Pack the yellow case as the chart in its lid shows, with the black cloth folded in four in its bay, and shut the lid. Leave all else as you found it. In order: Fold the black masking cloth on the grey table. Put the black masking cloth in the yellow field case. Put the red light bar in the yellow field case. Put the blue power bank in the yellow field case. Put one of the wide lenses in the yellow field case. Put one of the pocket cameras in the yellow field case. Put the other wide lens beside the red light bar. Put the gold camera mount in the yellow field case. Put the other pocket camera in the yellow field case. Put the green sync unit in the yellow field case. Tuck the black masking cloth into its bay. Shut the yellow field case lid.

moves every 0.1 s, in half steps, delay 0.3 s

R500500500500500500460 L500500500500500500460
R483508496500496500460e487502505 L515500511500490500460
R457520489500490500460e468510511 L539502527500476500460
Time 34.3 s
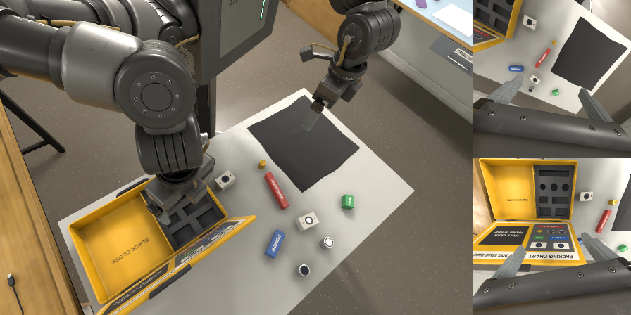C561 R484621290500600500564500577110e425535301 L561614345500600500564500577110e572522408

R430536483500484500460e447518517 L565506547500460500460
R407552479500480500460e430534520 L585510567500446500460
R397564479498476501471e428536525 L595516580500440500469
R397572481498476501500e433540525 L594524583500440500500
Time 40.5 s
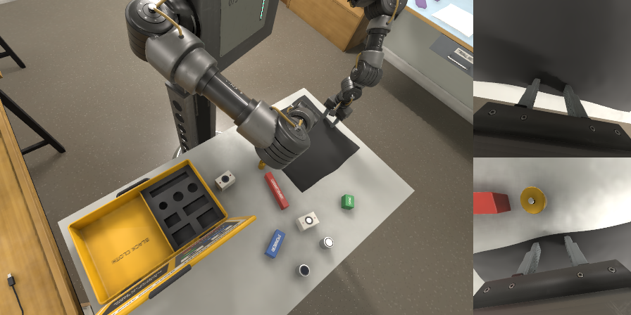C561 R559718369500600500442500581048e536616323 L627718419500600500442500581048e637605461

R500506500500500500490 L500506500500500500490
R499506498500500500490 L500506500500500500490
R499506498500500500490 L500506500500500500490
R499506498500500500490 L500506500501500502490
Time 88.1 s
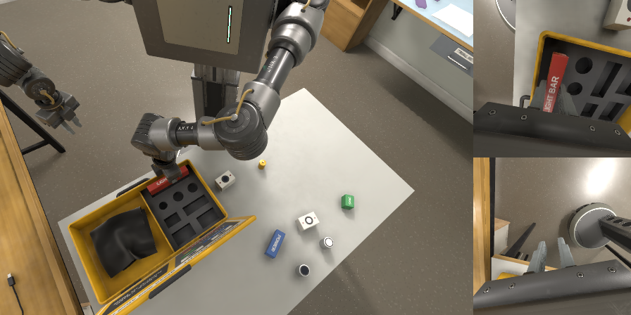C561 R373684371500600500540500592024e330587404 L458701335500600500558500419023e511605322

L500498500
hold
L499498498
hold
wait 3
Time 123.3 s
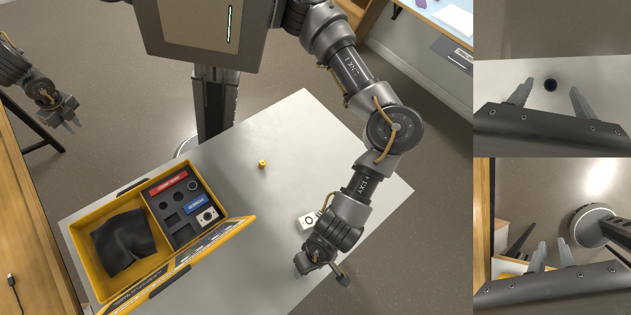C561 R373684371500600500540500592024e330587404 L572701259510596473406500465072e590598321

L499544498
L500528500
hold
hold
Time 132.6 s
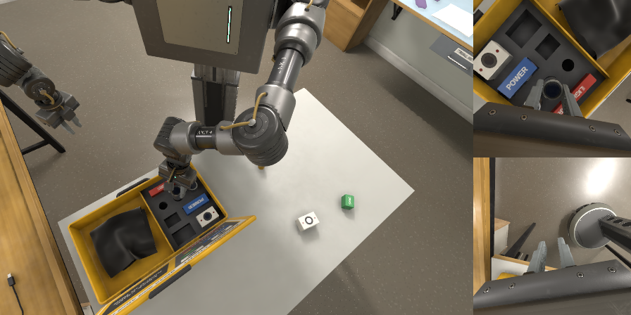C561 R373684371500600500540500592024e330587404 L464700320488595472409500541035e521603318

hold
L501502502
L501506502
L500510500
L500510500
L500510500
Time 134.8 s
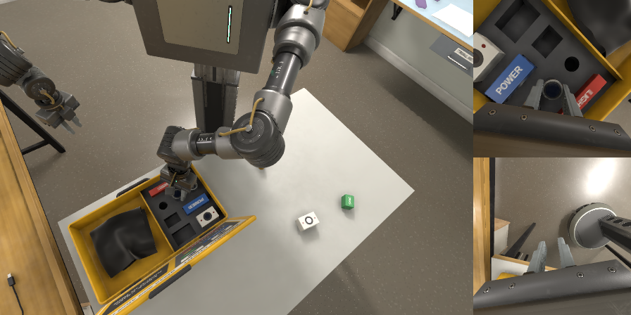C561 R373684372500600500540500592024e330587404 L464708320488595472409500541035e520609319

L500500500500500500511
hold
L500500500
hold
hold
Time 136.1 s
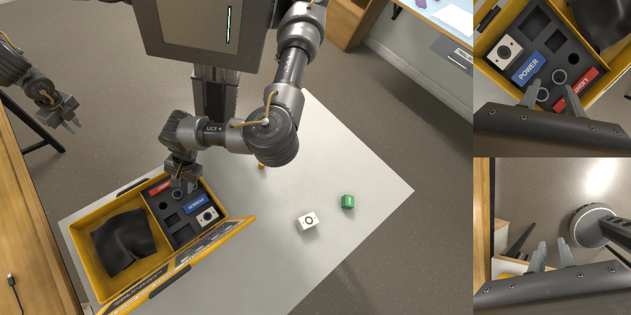C561 R373684371501600500540500592024e330587404 L472693324489597478408499539046e526599316

L618500556527490491500e599498494
L618500558527490491500
L619498560525490492500
L618498558525490492500
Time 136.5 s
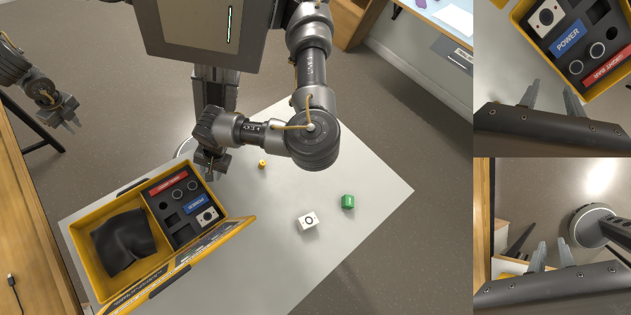C561 R373684371500600500540500592024e330587404 L496691335494600495405496532046e545596312

L619500560526490489500
L617500558526490489500
L605514552522492491500e595508533
L586532543519492492500
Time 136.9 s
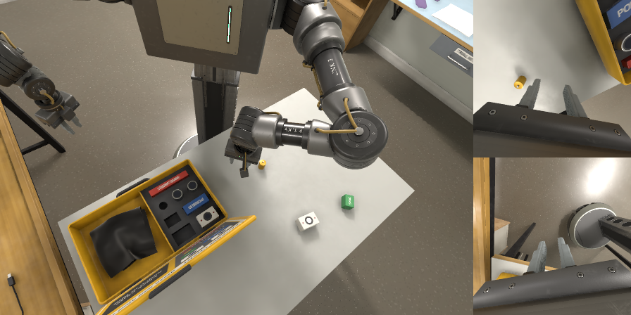C561 R373684371501600500540500592024e330587404 L521690347500599512403497524046e568597314

L556546527512494493500
L524552512
L506538504502500499500
hold
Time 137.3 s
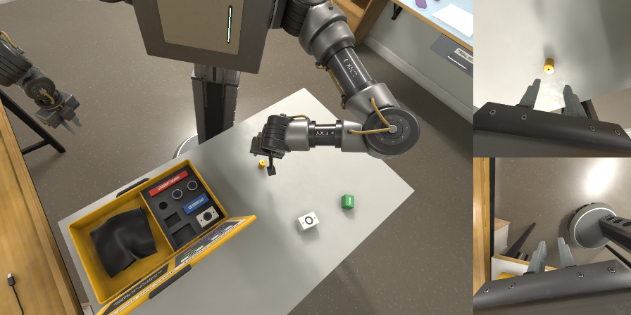C561 R373684372500600500540500592024e330587404 L542695358504596527402499517046e589599320

hold
hold
hold
hold
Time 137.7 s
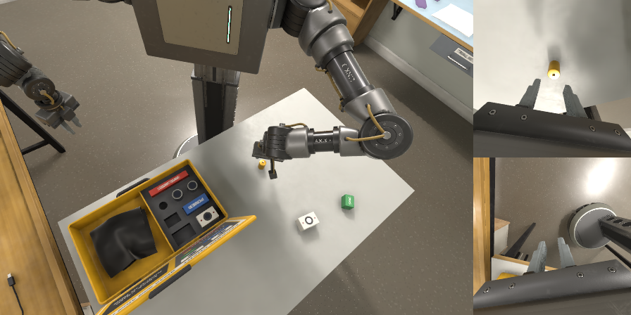C561 R373684371501600500540500592024e330587404 L544701359505596529401500517046e591605323

L499500498
hold
hold
L499500498
hold
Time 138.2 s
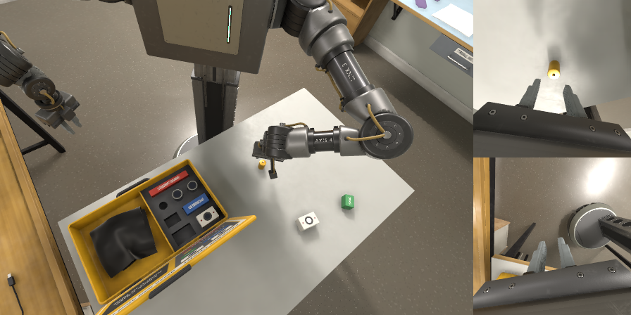C561 R373684371500600500540500592024e330587404 L544701359505596529401500517046e591605323

hold
L499524498
L498546494
L498552496
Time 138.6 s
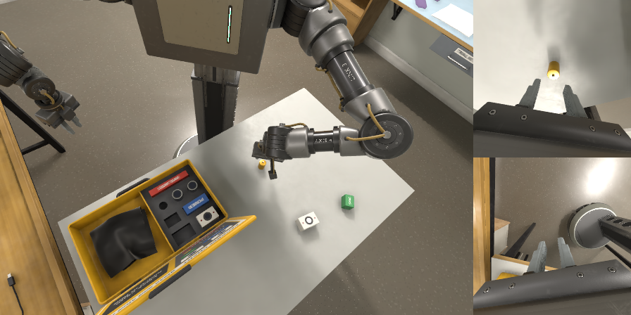C561 R373684371500600500540500592024e330587404 L544701358505596529401500517046e591605323

L501544497
L502526499
L501510502
hold
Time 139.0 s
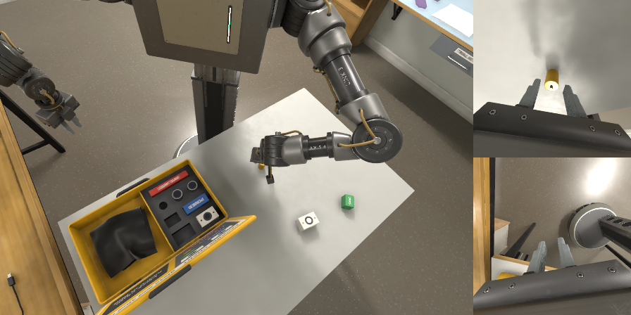C561 R373684371500600500540500592024e330587404 L543710357505596529401500517046e590611324

hold
hold
hold
hold
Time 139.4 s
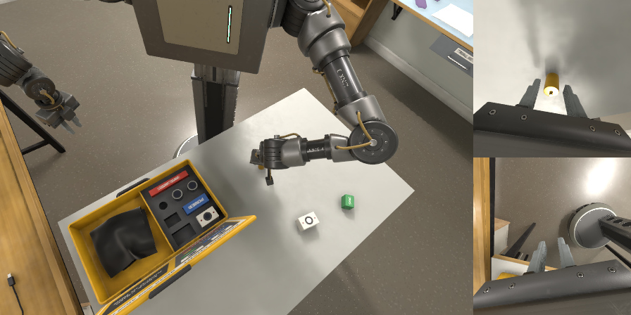C561 R373684371500600500540500592024e330587404 L544712358505596529401500517046e590613324

hold
hold
L500498500500500500460
L500498500500500500460
L502500499500500500460
L502500499500500500460
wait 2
L500488500
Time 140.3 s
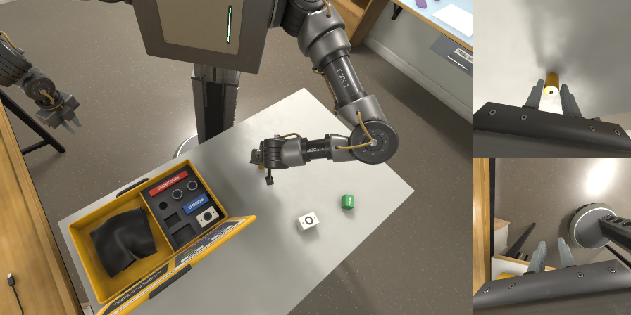C561 R373684371500600500540500592024e330587404 L544712357505596529401500517028e590613324

L500464500
L492434497500498500500e496450484
L477408490499492498500
L452412478497480499500
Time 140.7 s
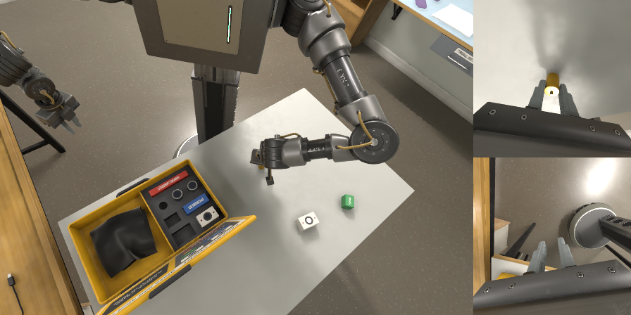C561 R373684371500600500540500592024e330587404 L544711357505596529401500517027e590612324

L422438463497468499500
L400466450495460498500
L389484446495456498500
L389492446496456502500e429494479
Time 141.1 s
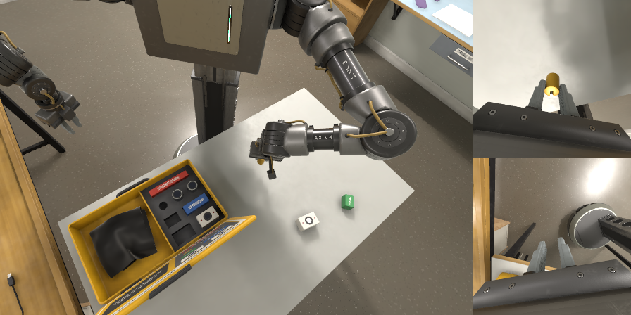C561 R373684372500600500540500592024e330587404 L539695355503596527400500509027e588600320

L391494445496454502500e429498484
L391494445496454502500e432498487
L389494446497454503500
L389492446499454503500
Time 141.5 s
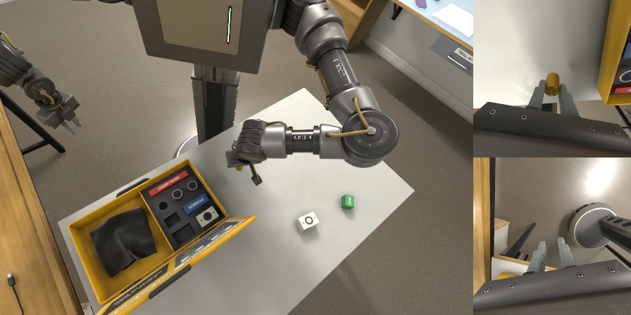C561 R373684371500600500540500592024e330587404 L516690343496597525403502478027e572597315

L389494444499454503500
L389494444499454503500
L391494443502454504500
L394494446502456504500
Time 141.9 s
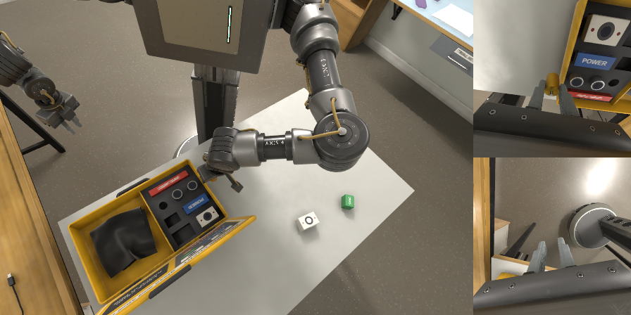C561 R373684372500600500540500592024e330587404 L492688332487597520416500446027e557598312

L394498446502456504500
L407514451502462506500
L431542463502472504500
L459558478499482503500
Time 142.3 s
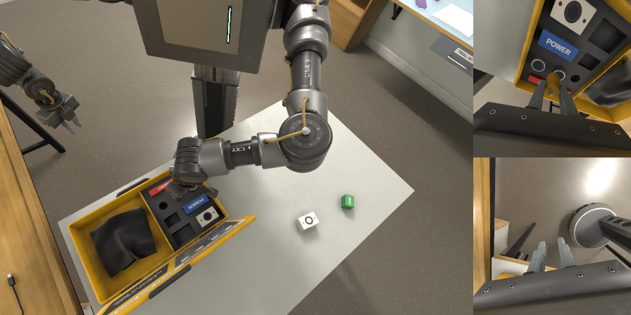C561 R373684371500600500540500592024e330587404 L468687320479596516439500420027e540600313

L485558489499492503500e477532513
L498542496
L504518500
L503504501
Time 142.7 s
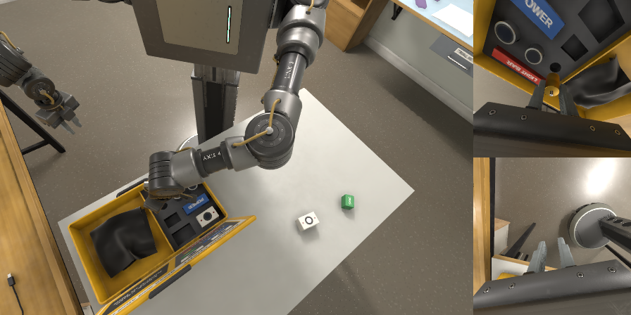C561 R373684371500600500540500592024e330587404 L452694312474596513458501409027e526607317

hold
hold
hold
L502502499
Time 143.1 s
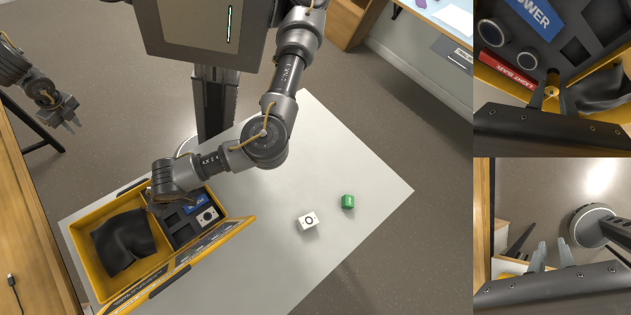C561 R373684371500600500540500592024e330587404 L451700311473595512459500409027e525609318

L504506500
L504508500
L504510500
L502512499
L500512500
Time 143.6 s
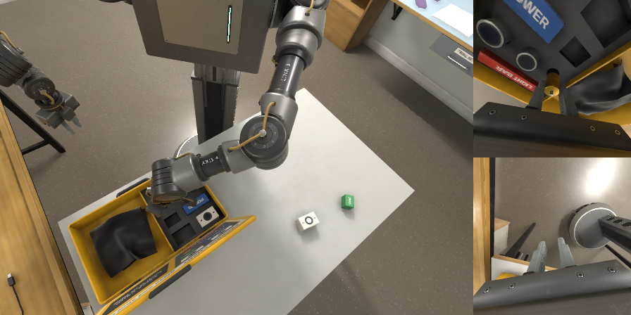C561 R373684371500600500540500592024e330587404 L452700311473595512459500409027e525610318

L501510502
L500510500
L500510500
L500510500
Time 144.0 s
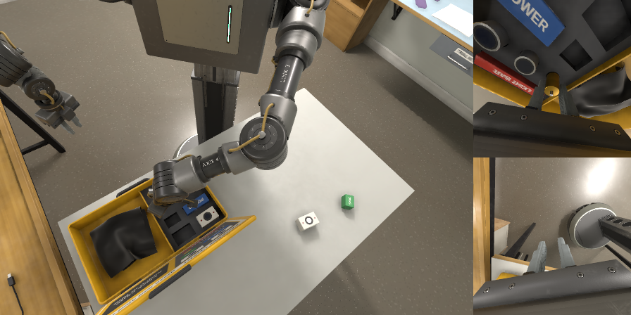C561 R373684371500600500540500592024e330587404 L452703311473595512459500409027e524611319

L500510500
L500512500
L501512502
L503510501
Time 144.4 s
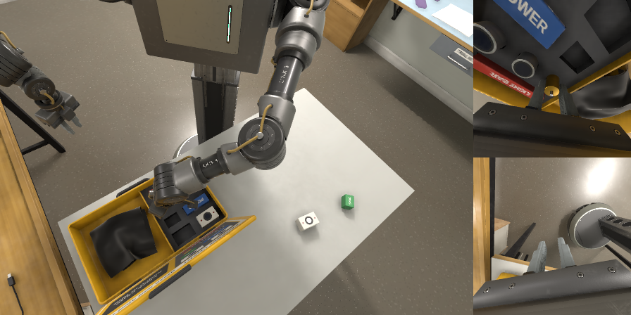C561 R373684371500600500540500592024e330587404 L452705311473596512459500409027e524613319

L502508499
L500506500
L500500500
hold
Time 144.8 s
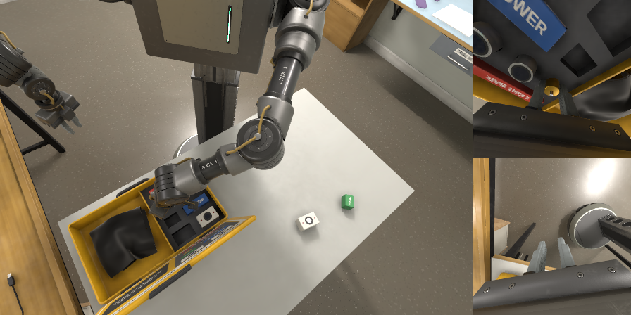C561 R373684371500600500540500592024e330587404 L452708311473595512459500409027e523615320

hold
hold
hold
hold
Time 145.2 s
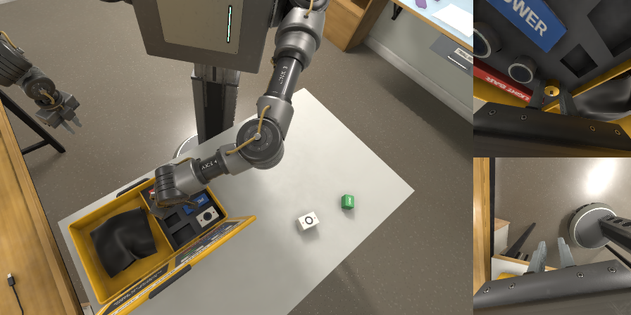C561 R373684372500600500540500592024e330587404 L452708312473596512459500409027e523615320

L500500500500500500530
hold
hold
hold
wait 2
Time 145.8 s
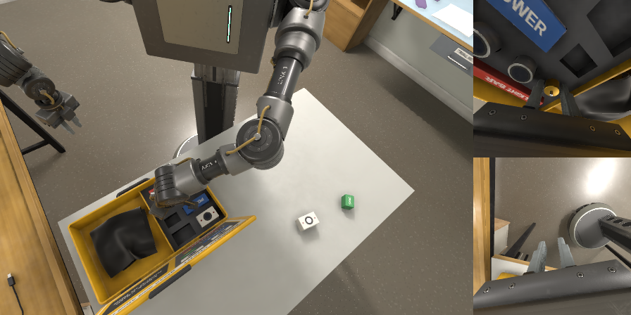C561 R373684371500600500540500592024e330587404 L452708311473596512459500409039e523615320

L502492499
L506468498
L518444497499500498500
L552434500497504497500
L587438506495506498500
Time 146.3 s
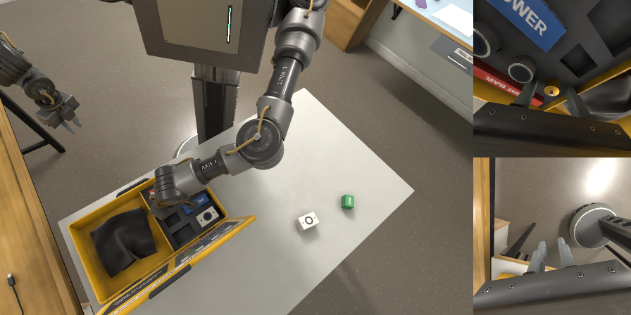C561 R373684371500600500540500592024e330587404 L452708311473595512459500409057e523614320

L612462511494508496500
L625486516494510496500e613478486
L629498519494512496500e614480495
L627500520494510496500
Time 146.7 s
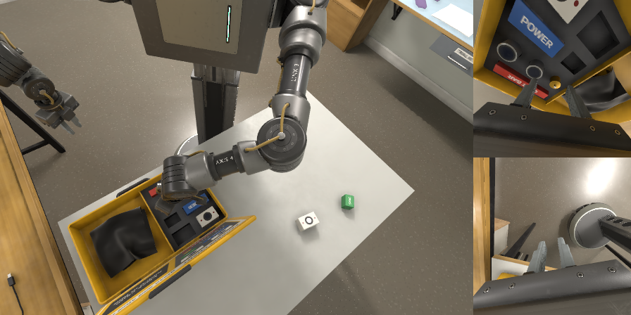C561 R373684372501600500540500592024e330587404 L462695311475596510457498410057e536606315

L628500517493510494500
L628500513493512492500
L629500508491514493500
L627500505491514493500
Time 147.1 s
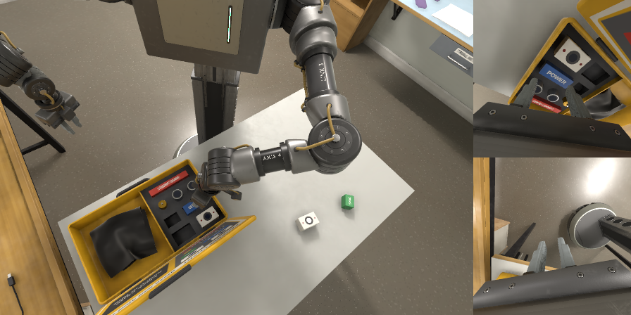C561 R373684371500600500540500592024e330587404 L486693315477597507451495413057e561602313

L625500494490516491500e591476532
L627502483487520488500
L622500466483524485500
L619500454482526482500
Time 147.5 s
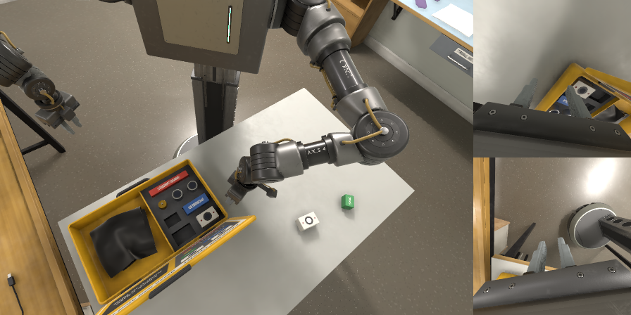C561 R373684371501600500540500592024e330587404 L517693317483599501442491419057e584600319

L622498448480528478500
L624496454482530477500e554480536
L624494465485528478500e558476541
L622494470485526478500
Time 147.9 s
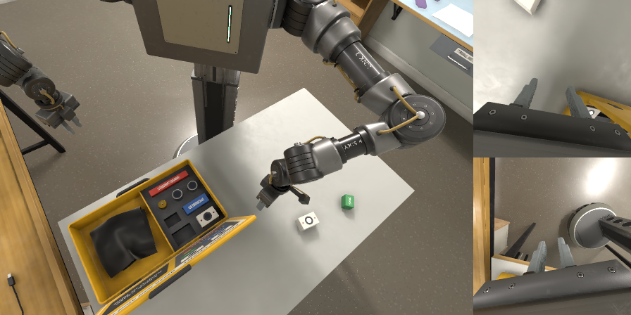C561 R373684372500600500540500592024e330587404 L543693310493599492428489431057e601595327

L612510478485524478500
L591528485488520481500
L552544494494512490500
L514546498
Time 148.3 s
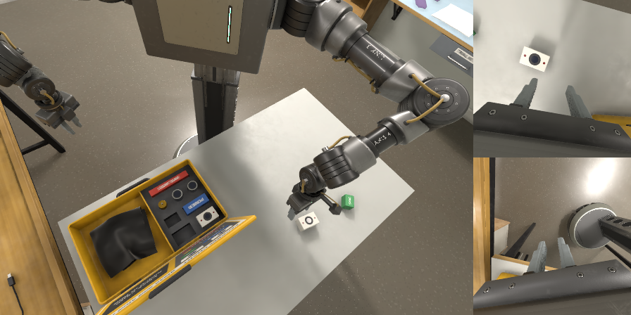C561 R373684371500600500540500592024e330587404 L570692302506598480414495450057e614591336

L500530500
hold
hold
hold
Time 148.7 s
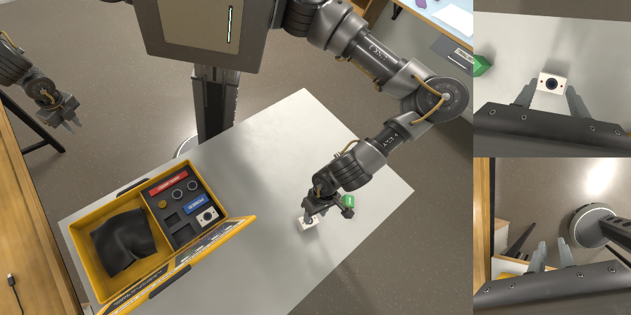C561 R373684372500600500540500592024e330587404 L583700300512596473409500459057e619595341

hold
hold
L500500500499500498529
hold
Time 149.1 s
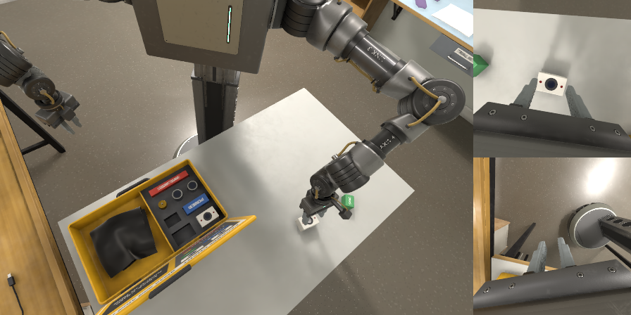C561 R373684372500600500540500592024e330587404 L583701300512596473409500458057e618596341

L498500501500500500500
hold
L500500500
hold
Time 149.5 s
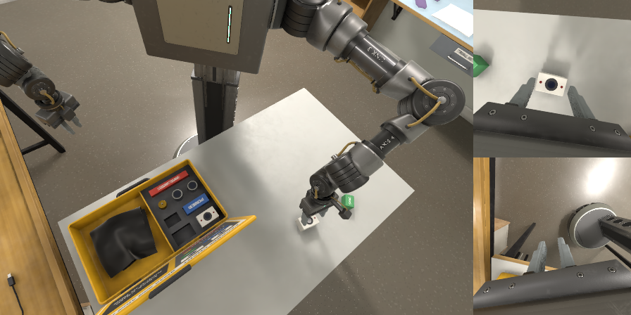C561 R373684371500600500540500592024e330587404 L583701300513595473409500458072e618596340

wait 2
L500504500
L500526500500504500500
L500546500e489524494
L500550500e485524491
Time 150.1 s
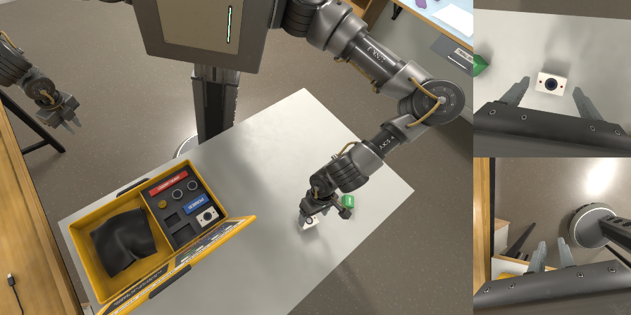C561 R373684371500600500540500592024e330587404 L583701300512596473409500458086e618596340

L500544500500502500500e489522494
L501524502
L498506501
hold
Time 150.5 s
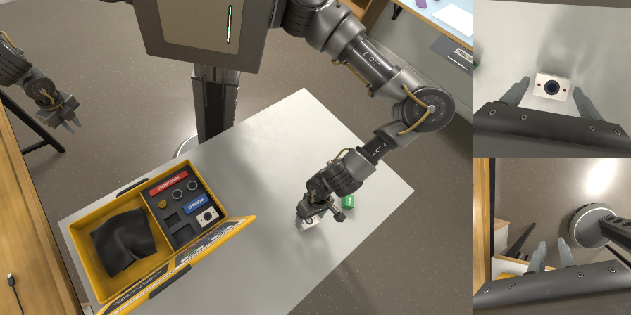C561 R373684371500600500540500592024e330587404 L583710300512596473408500460086e616600339

hold
L500500500500500500460
L500500500500500500460
L501500502500500500460
L501500502500500500460
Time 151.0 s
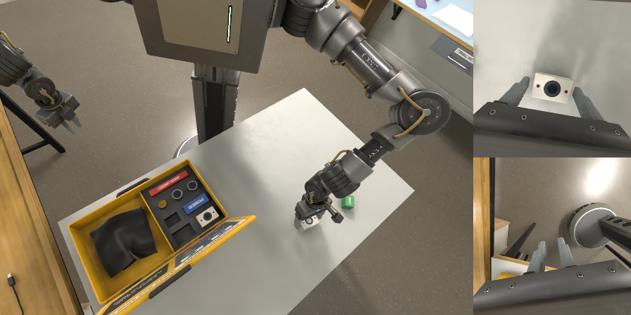C561 R373684372500600500540500592024e330587404 L583712300512596473408500461086e615602339

L501500502500500500490
L500500500500500500490
L499494498500500500490
L500470494
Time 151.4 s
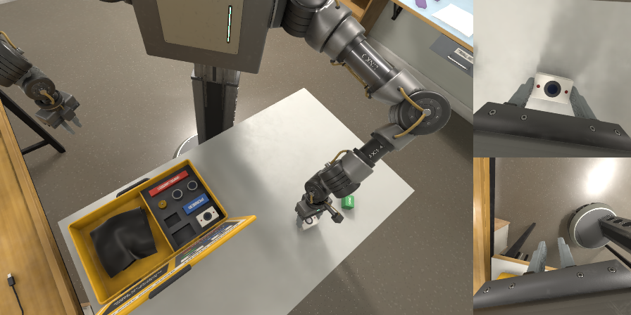C561 R373684372500600500540500592024e330587404 L583712300512596473408500461067e615602339

L494442490
L476414488
L454402493e485446478
L422414504e459456458
L397440518501498497500e428472439
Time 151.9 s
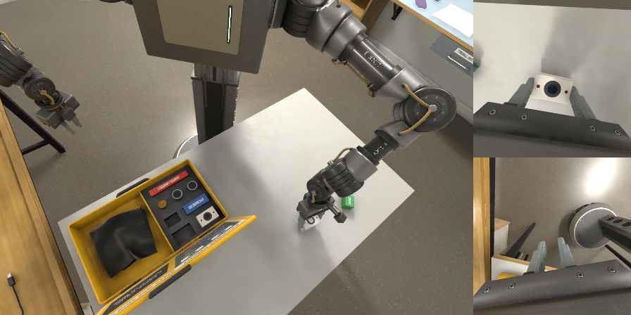C561 R373684371500600500540500592024e330587404 L582706299511596473408500461067e617599339

L385460525e409482429
L378468530502498499500e391480428
L377474533502498499500e371476432
L376476531502498499500e358466437
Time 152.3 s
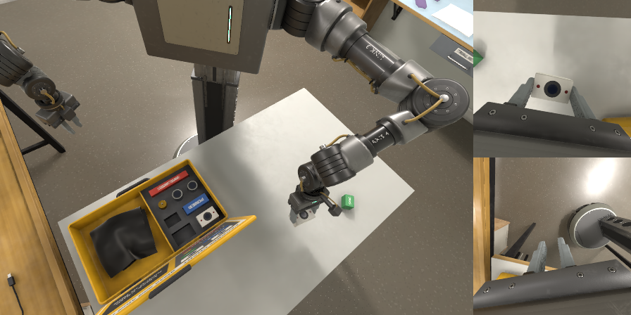C561 R373684372500600500540500592024e330587404 L567689300512595473408500460067e609590332

L378480528502496499500e345458448
L378482524e343462464
L378490517500494500500e347472480
L378496508500492500500e351480494
